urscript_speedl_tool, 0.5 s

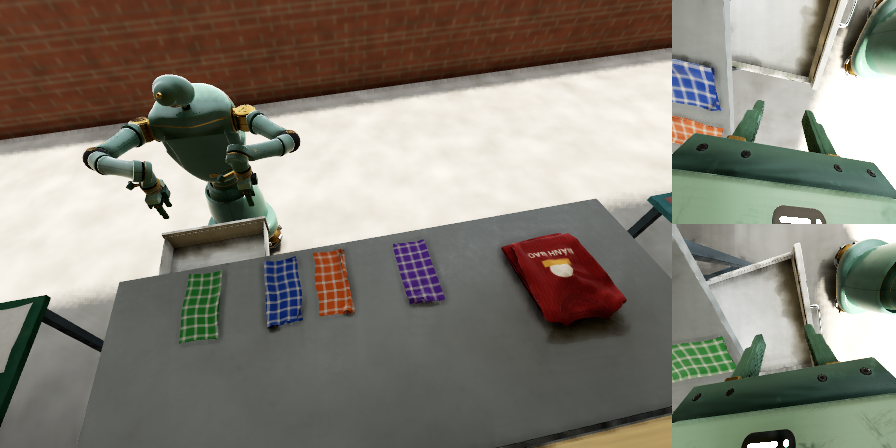R -727 978 869, -1 100 -1, -15 1 99, 55. L -388 975 920, 2 100 -9, -14 10 99, 54. Base. Camera 1955, -3 78 62, 100 4 0

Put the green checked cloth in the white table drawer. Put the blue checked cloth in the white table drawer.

speedl(in_tool([0.000, 0.000, 0.000, 0.00, 0.00, 0.00]), a=5) # right
rq_move(127) # right
speedl(in_tool([0.000, 0.000, 0.000, 0.00, 0.00, 0.00]), a=5) # left
rq_move(131) # left
set_base([0.052, 0.021, 0.006])
